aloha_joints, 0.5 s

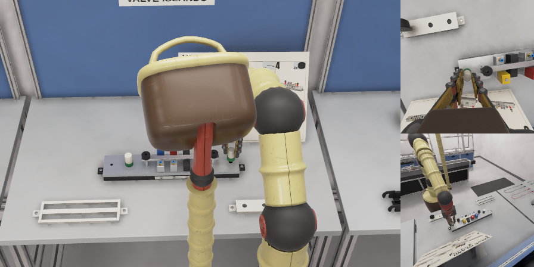R joints -3 4 29 92 0 54 -167, 568 31 94, 0 0 -100, 17 98 0, 21. Torso joints 124. Base. Camera -616 262 1386, 69 -8 -72, -10 -99 1
[-0.056, 0.074, 0.507, 1.613, 0.002, 0.943, -2.913, 0.16, 0.124, 0.000, 0.000, 0.000]

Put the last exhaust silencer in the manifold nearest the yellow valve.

[-0.054, 0.076, 0.514, 1.617, 0.007, 0.926, -2.916, 0.10, 0.124, 0.000, 0.000, 0.000]
